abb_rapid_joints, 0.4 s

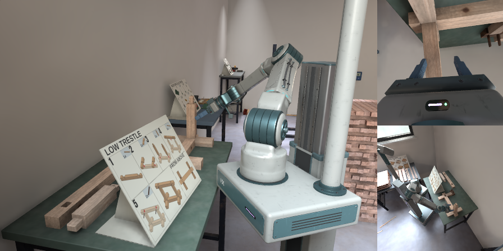R joints 138 55 50 94 28 33 -99, 68 -626 168, 71 -42 -57, 52 85 3, 70. Torso joints 507. Base. Camera 541 771 526, -27 -92 -27, -96 29 0
MoveAbsJ [138.4,55.3,50.0,93.8,28.0,32.8,-99.1], vmax, fine, tool0;
g_MoveTo 69.8;
Set_torso [506.6];
Set_base [0.0,0.0,0.0];

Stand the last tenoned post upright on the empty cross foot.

MoveAbsJ [144.2,43.5,52.0,110.8,39.4,34.3,-98.9], vmax, fine, tool0;
g_MoveTo 66.8;
